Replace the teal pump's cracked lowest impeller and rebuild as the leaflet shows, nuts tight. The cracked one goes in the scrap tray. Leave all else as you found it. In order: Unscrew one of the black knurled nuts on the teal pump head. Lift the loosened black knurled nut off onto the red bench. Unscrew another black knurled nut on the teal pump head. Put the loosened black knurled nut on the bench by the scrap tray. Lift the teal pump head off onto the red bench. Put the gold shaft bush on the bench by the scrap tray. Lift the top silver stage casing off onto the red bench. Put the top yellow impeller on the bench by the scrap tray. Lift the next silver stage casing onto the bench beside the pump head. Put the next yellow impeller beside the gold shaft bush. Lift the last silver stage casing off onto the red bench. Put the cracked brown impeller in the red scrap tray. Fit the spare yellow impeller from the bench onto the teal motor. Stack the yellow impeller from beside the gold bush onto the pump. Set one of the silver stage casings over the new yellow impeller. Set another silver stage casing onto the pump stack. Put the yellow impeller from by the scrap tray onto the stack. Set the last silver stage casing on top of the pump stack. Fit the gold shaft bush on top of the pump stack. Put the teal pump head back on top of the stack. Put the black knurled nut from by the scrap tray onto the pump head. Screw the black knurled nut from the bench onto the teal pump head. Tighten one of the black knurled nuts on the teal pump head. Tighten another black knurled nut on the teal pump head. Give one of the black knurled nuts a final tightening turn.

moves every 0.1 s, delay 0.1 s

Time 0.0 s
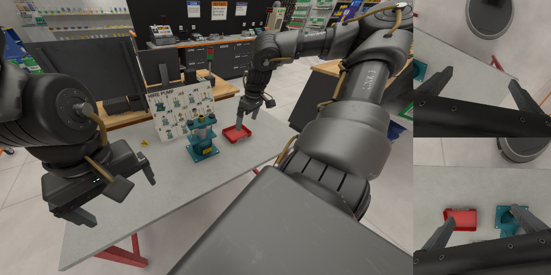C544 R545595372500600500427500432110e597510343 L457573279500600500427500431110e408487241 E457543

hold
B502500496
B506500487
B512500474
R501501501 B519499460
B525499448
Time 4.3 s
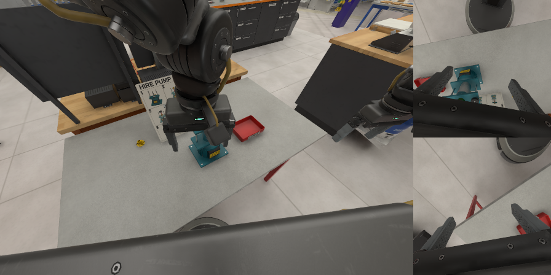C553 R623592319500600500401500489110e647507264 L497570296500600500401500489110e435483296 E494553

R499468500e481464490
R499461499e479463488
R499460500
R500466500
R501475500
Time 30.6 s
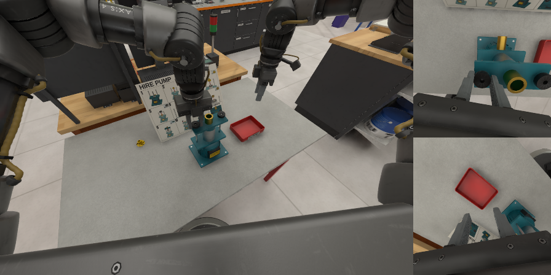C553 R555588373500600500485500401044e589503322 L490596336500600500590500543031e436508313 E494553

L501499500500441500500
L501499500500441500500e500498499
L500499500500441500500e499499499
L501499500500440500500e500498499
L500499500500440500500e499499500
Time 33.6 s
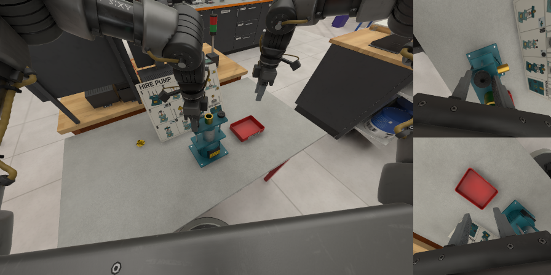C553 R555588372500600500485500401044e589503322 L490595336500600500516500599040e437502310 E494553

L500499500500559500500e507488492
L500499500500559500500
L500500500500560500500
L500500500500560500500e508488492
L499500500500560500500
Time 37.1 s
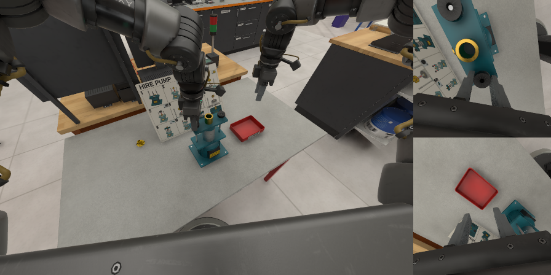C553 R555588373500600500485500401044e589503322 L490595336500600500503500400031e441497307 E494553

L500499500500440499500
L500499500500440500500
L500499500500440500500e496510506
L501499500500440500500
L501500500500440500500
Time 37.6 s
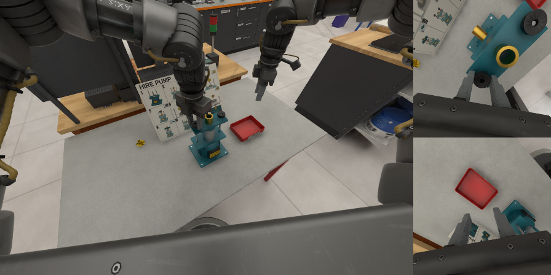C553 R555588372500600500485500401044e589503322 L490595336500600500588500452031e437503310 E494553

L501500500500440499500
L500499500500441499500e496510505
L500499500500441500500e499502501
L500499500500440500500e499500500
L501499500500441500500e500498499
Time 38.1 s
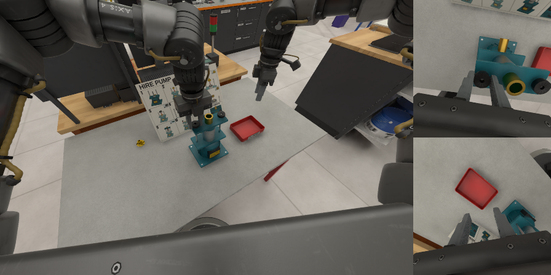C553 R555588372500600500485500401044e589503322 L490595336500600500585500552031e435508313 E494553

L501499500500440500500e500499499
L501499500500440500500e500499499
L501499500501441500500e499500500
L500499500501440500500e498501501
L500499500500441500500e499498499
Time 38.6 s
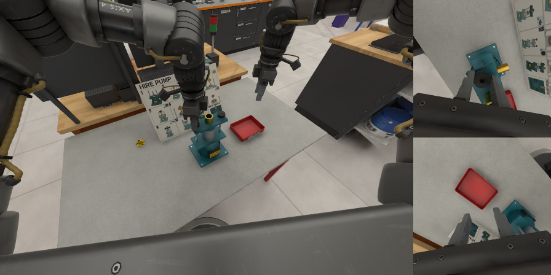C553 R555588373500600500485500401044e589503322 L490595336500600500498500600031e436507313 E494553

L500499500500441500500
L501500500501441500500e500498499
L500500500500446500500e500497499
L500500500500453500500
L500500500500468500500
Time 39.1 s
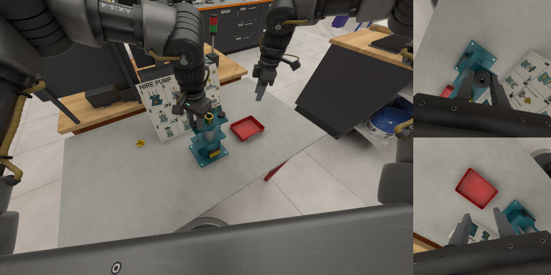C553 R555588373500600500485500401044e589504322 L490595337500600500415500553031e436507313 E494553

L500500500500485500500
hold
hold
L500500500500500500515
L500500500500500500510
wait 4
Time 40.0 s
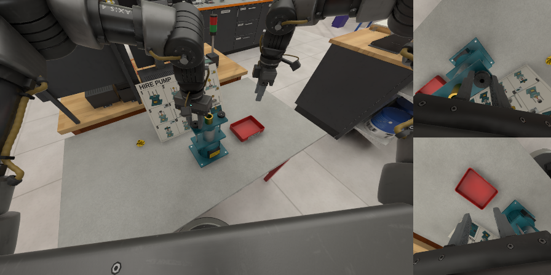C553 R555588373500600500485500401044e589504322 L490595336500600500406500535031e435509314 E494553

hold
hold
L500499500500502500500
L500499500500512500500
L500500500500526500500
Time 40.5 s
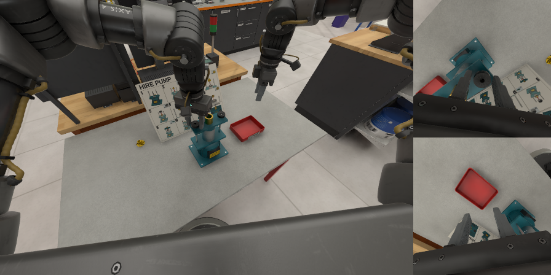C553 R555588373500600500485500401044e589503322 L490595336500600500407500537041e435509314 E494553

L500500499500540500500e503491495
L500500499500549500500
L500500500501554500500
L500500500500555500500e504488494
L500500500500556500500
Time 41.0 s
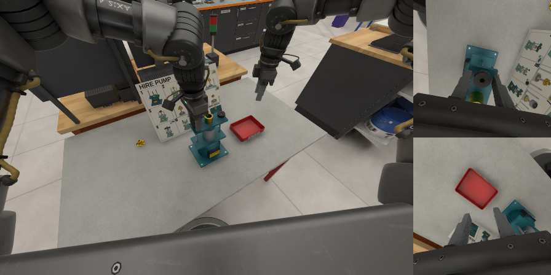C553 R555588373500600500485500401044e588503322 L490595337500600500459500591041e436505312 E494553

L500499500500555500500
L500500499500555500500
L500499500500555500500e506488492
L500500500500556500500
L500499500500556500500
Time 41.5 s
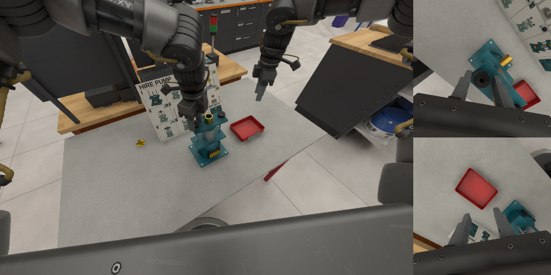C553 R555588372500600500485500401044e589503322 L490595337500600500551500586041e439499308 E494553

L500500499500555500500e507489492
L500500500501554500500
L499500500500555500500
L500499500500555500500
L500499500500555500500
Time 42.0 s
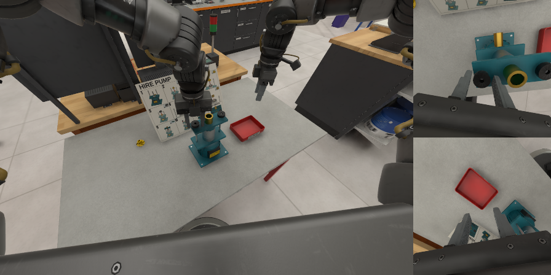C553 R555588373500600500485500401044e588503322 L490595336500600500600500507041e443494305 E494553

L500500500500556500500e503495496
L500500500500555500500e500499500
L500500500500553500500
L500500500500547500500e500499499
L500500499500537500500e497503502
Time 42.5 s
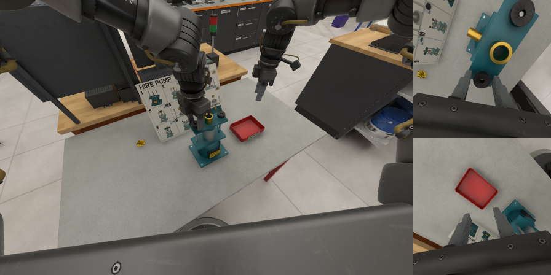C553 R555588372500600500485500401044e589503322 L490595337500600500564500423041e445492303 E494553

L500500499500521500500
hold
L500500500500501500500
L500500500500500500479
hold
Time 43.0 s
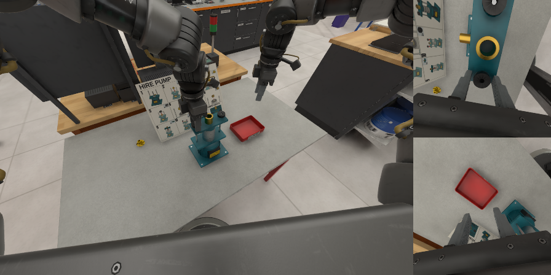C553 R555588373500600500485500401044e589503322 L490595336500600500542500409041e444492303 E494553

hold
hold
L500500500500498500500
L500500500500487500500
L500500500500474500500
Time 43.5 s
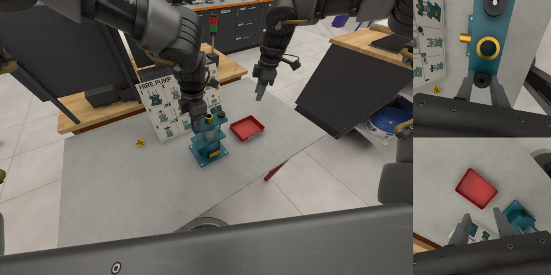C553 R555588373500600500485500401044e589503322 L490595336500600500544500410031e444493303 E494553

L500500500500460499500
L500500499500451499500
L500500499500446500500
L500500499500445500500
L500500499500445499500e493510507
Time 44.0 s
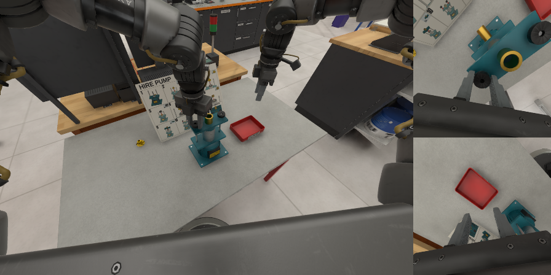C553 R555588372500600500485500401044e589503322 L490595336500600500594500466031e441497306 E494553

L500500499500445499500
L501500499500445499500
L501499499500445499500
L501500499500445499500
L501500499500445499500e495509505
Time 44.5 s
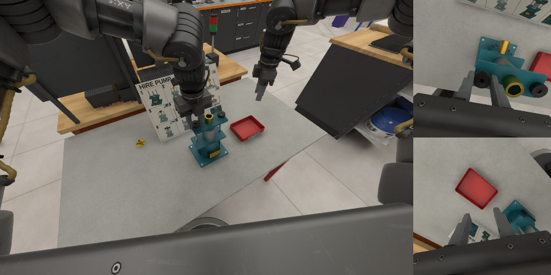C553 R555588372500600500485500401044e589503321 L490595336500600500582500558031e438502310 E494553

L501500499500445499500
L501500500500444499500
L501499500500445499500
L501499500501445500500e499502501
L501499500501445500500e500499500
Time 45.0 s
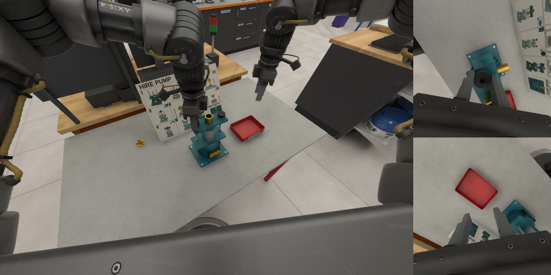C553 R555588372500600500485500401044e589503322 L490595336500600499498501600031e435508313 E494553

L501499500501445500500e500497499
L501500500501445500500e500499499
L501500500501447500500
L501500500500454499500
L500499500500464499500e497505503
